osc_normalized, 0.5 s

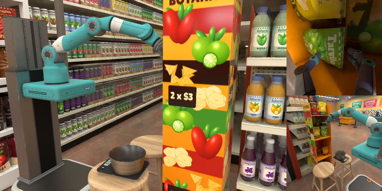R 750 113 957, 77 1 -63, 63 1 78, 63, tips 0 -39 122, 10 38 123, -10 38 123. Camera 1068 -825 1020, -47 86 -20, 88 48 -1

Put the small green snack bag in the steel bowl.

[-0.038, -0.002, -0.155, -0.006, 0.065, -0.002, -0.20, 0.000, 0.000, 0.000, 0.000, 0.000, 0.000, 0.000, 0.000, 0.000]
